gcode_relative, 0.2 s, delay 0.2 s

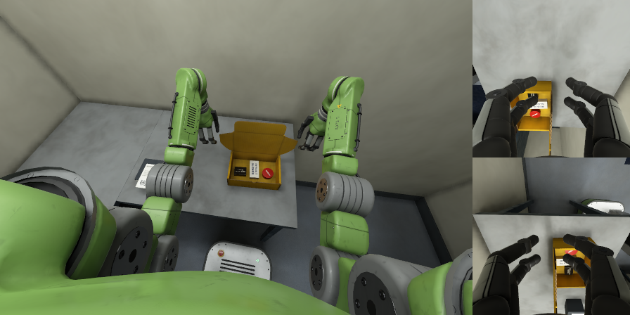R 580 -194 177, -1 14 -99, -100 -8 0, 38, tips 19 -27 147, 18 27 147, -18 27 147, -18 -27 147. L 545 198 178, 1 -14 -99, 100 7 0, 45, tips 18 30 147, 18 -31 147, -18 -31 147, -18 31 147. Base. Head 10 58. Camera 103 13 750, 52 9 -85, 18 -98 0

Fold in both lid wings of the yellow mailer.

T1 G91 G1 X-2.9 Y17.8 Z0.3 A0.0 B0.0 C0.0 S30.6
T1 M100 (thumb) 0.0 -1.6 1.0
T1 M100 (index) 0.0 3.1 1.2
T1 M100 (middle) 0.0 3.1 1.4
T1 M100 (ring) 0.0 -3.3 1.2
T2 G91 G1 X1.2 Y-17.0 Z-0.3 A-0.3 B0.0 C0.0 S33.5
T2 M100 (thumb) 0.0 -2.0 -1.0
T2 M100 (index) 0.0 4.0 -1.5
T2 M100 (middle) 0.0 4.0 -1.5
T2 M100 (ring) 0.0 -4.4 -1.5
